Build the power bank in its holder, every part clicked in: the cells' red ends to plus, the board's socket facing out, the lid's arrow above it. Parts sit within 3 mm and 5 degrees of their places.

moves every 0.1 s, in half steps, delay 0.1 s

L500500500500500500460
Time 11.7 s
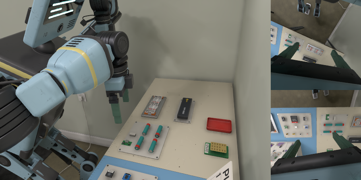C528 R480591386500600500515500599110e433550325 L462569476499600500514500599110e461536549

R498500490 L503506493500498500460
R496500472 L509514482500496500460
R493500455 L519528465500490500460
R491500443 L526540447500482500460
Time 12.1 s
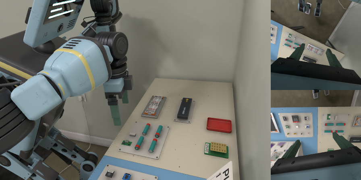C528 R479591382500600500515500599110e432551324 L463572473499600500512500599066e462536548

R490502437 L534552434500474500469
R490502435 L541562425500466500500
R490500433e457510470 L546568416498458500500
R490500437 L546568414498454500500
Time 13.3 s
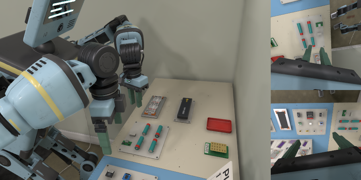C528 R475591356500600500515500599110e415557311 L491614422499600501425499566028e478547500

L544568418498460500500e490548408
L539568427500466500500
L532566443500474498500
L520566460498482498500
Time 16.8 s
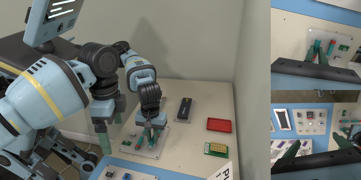C528 R475591356500600500515500599110e415557311 L503641405500600500409500542017e477571476

L515468585500584500500e523472587
L515488587500588500500
R500500500 L514498581500588500500
L514502577502588500500
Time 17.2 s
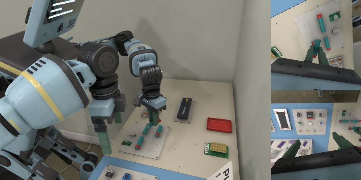C528 R475591356500600500515500599110e415557311 L506633421500600499448501586017e482564493

L513500575502588500500e507502572
L513500571500588500500e504498566
L513500571500588498500e502500564
L513500569500588498500e498504565
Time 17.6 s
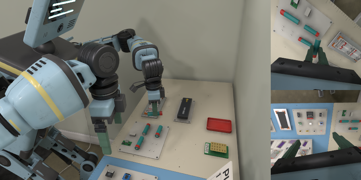C528 R475591356500600500515500599110e415557311 L509633438500600499512501599017e484565509

L513498569502588500500e494506564
L513500571502588500500e493504560
L513500573500588500500e490508564
L513500575500588500500e487508563
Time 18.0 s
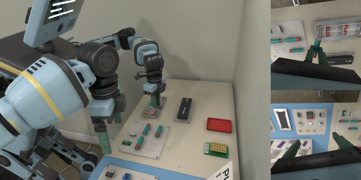C528 R475591356500600500515500599110e415557311 L512633453500600500570500571017e483566524

L514500579500588498500e484508565
L515500583500588498500e480504566
L515502587502584500500
L515504585502576498500
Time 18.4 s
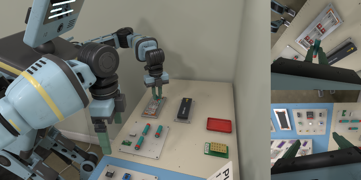C528 R475591356500600500515500599110e415557311 L515633470500600499599501514017e479568538

L514514577500562500500
L511524557500542500500
L507532531502520500500
L502528512502506500500
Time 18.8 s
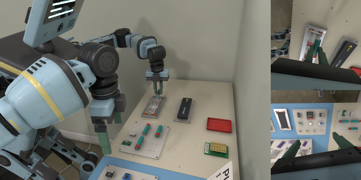C528 R475591356500600500515500599110e415557311 L517636486499600499595500468017e474571549

L500512502
L500502500
hold
hold
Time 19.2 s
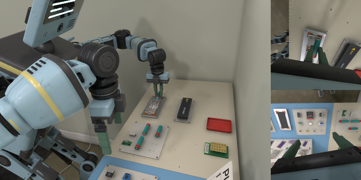C528 R475591356500600500515500599110e415557311 L517639488499600500594501466017e474573550

hold
L498512498500502500500e500500500
L496522499502504500500e500502500
L498524498e502508498
L500520498e502508498
